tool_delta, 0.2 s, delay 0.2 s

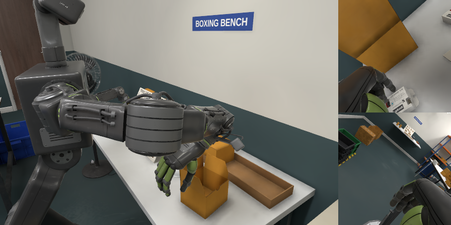R 3 409 496, -22 97 -9, -85 -24 -46, 35, tips 15 22 124, 21 71 125, 4 72 125, -12 72 121, -28 74 109. L -250 590 1477, 0 100 0, -87 0 -49, 36, tips 15 -12 124, 15 -81 125, 6 -44 74, -10 -40 66, -22 -39 59. Base. Camera 613, -1 36 93, 100 3 0

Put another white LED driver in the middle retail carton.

R500500500500500500499t500500500i500501500m500499500r500500500l500500499 L500499505500500500500t500500500i501500500m500500499r500500500l500500500 B500500500
